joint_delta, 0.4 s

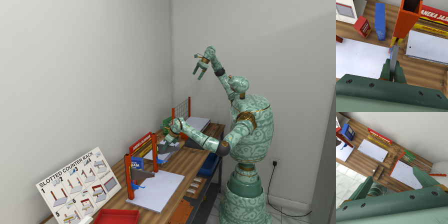R joints 155 25 -85 77 -126 145 -27, 416 -141 599, 49 0 -87, 39 -90 21, 110. L joints 71 58 -43 92 102 -100 -141, 595 383 215, 48 -14 -86, -28 -96 0, 11. Torso joints 321. Base. Camera 333 1688 900, 17 -93 -31, -99 -17 -3

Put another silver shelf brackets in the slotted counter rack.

R499500500499500499500500 L512478494476488493497489 B500500500
